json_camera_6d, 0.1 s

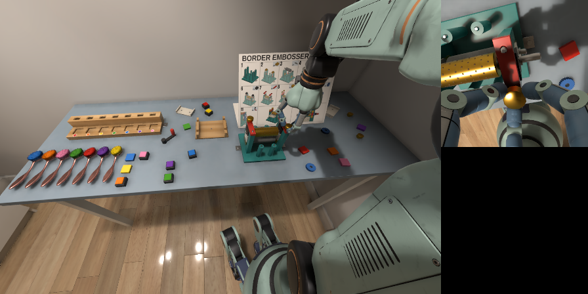R 236 -73 504, -2 63 78, 79 49 -37, 19, tips 0 -18 146, 16 9 146, -15 9 146. Base. Camera 507, 0 -60 -80
{"arm": {"position": [0.236, -0.073, 0.504], "rotation": [0.612, -0.611, 0.502, 0.790, 0.486, -0.373], "gripper": 0.019, "thumb": [0.000, -0.018, 0.146], "index": [0.016, 0.009, 0.146], "middle": [-0.015, 0.009, 0.146]}, "base": [0.000, 0.000, 0.000]}

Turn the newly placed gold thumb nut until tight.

{"arm": {"position": [0.236, -0.074, 0.505], "rotation": [0.922, -0.296, 0.248, 0.386, 0.727, -0.568], "gripper": 0.004, "thumb": [0.000, -0.007, 0.141], "index": [0.001, 0.001, 0.139], "middle": [0.000, 0.000, 0.137]}, "base": [0.000, 0.000, 0.000]}
